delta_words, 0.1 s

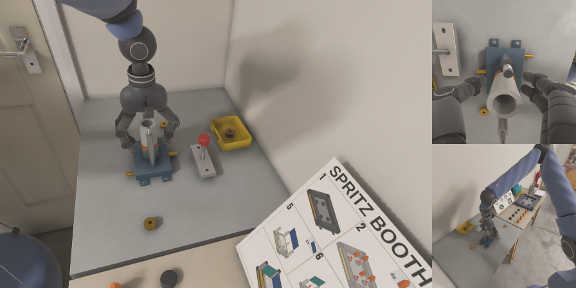R -143 497 534, 0 100 -2, -96 0 -29, 71, tips 0 -47 176, 15 46 178, -15 46 178. Base. Camera 578, 6 68 73, 100 -8 0

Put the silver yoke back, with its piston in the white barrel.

R up 35 away 1 tipaway 0 open 1t500499500i500501500m500501500 B500500500
